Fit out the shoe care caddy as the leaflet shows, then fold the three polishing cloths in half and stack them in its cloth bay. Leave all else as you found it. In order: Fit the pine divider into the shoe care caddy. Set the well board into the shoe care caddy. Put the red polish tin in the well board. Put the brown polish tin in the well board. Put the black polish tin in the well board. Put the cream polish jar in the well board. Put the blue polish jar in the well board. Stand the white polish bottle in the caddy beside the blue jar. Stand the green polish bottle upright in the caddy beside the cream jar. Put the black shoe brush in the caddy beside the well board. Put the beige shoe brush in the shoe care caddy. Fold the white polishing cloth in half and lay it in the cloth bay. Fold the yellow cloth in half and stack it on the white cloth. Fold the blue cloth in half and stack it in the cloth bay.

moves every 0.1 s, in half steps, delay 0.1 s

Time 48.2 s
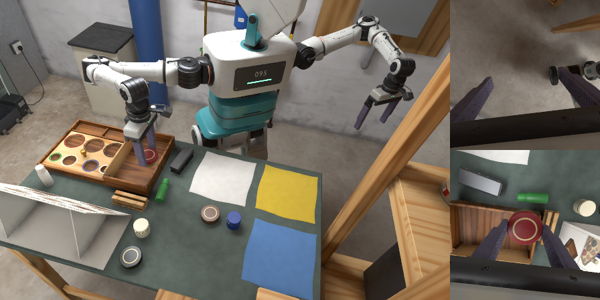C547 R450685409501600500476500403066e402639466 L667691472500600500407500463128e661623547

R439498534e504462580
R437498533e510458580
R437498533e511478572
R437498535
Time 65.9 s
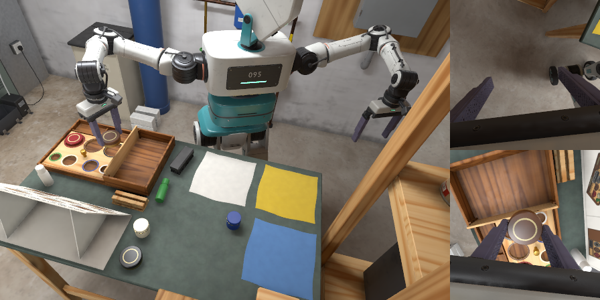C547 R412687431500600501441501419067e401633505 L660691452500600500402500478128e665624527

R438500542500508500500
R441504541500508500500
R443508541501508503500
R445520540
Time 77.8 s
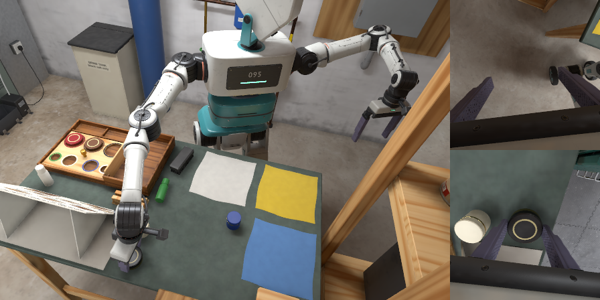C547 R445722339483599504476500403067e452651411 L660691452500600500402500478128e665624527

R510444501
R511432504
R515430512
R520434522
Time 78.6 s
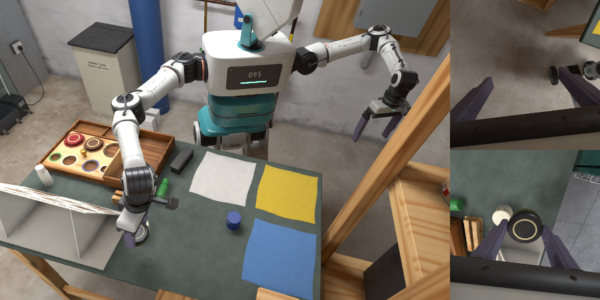C547 R452697348483598503476499403067e440641415 L660691452500600500402500478128e665624527

R526474564
R526474564e463486525
R525474566e465478528
R523476567e470488523
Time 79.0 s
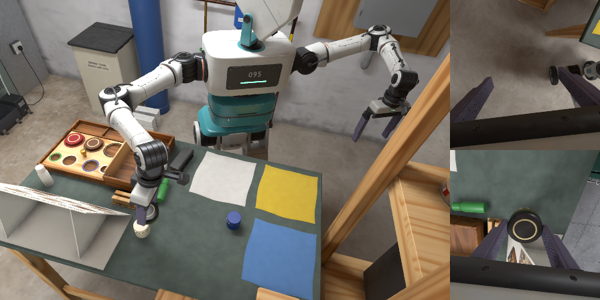C547 R457691362483598503476499403067e430639421 L660691452500600500402500478128e665623527

R514480569e470502523
R503482569e467502528
R488486570
R476490568
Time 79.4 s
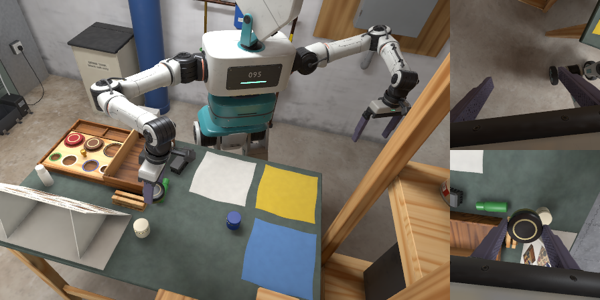C547 R459687377483598503476499403067e422638428 L660691452500600500402500478128e665624527

R463494563
R456498559
R452500557
R452500557
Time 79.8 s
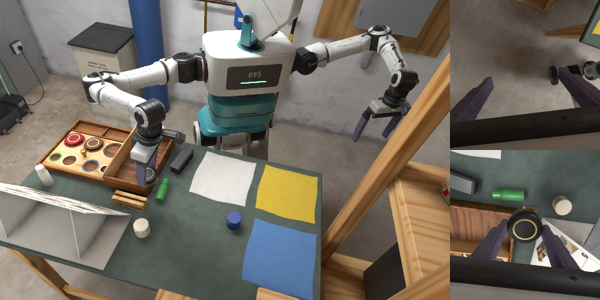C547 R452686390483599503476499403067e412639439 L660691452500600500402500478128e665624527

R453500555
R453500554
R461500545
R470500536
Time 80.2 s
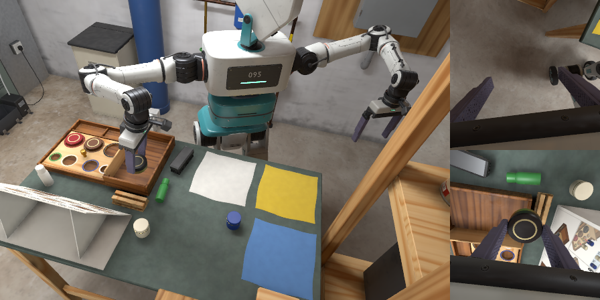C547 R440686403484599504476500403067e404641453 L660691452500600500402500478128e665624527

R472500530
R478502526
R488502517
R492502510
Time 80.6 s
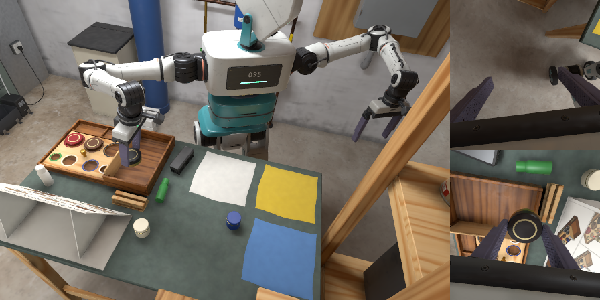C547 R435686410484599504476500403067e400643461 L660691452500600500402500478128e665624527

R490500509
R490498509
R490496509e497498514
R490498509e497498514
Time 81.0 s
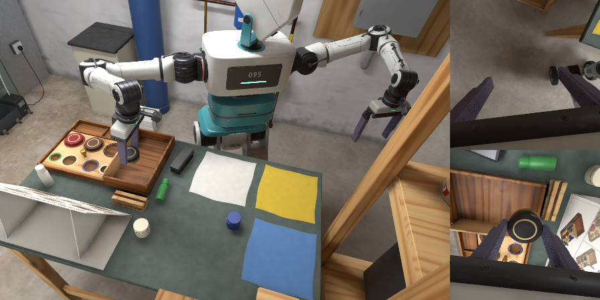C547 R433686412483599504476500403067e400643464 L660691452500600500402500478128e665624527

R492500510e497498514
R492500510e497492516 Le498500499
R492500510e498492518
R492500510e498494516
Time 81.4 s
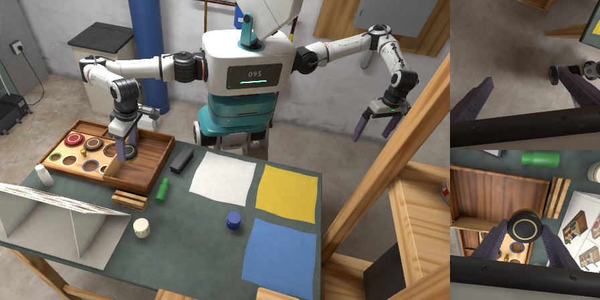C547 R431686414483599504476500403067e399642468 L660692452500600500402500478128e665623527

R490498509
R478498526
R461500545
R453500555e496464594
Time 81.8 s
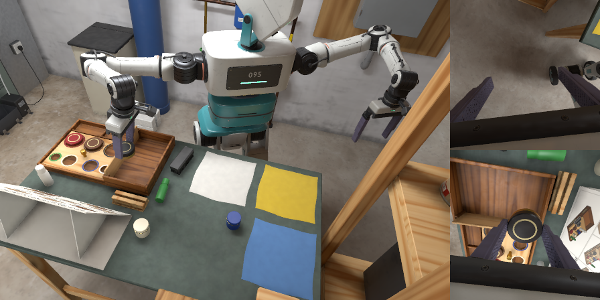C547 R427686419483599504476500403067e398641473 L660691452500600500402500478128e665623527

R452500557e505450599
R453500555e514446598
R451498555e523446597
R451498555e529450591
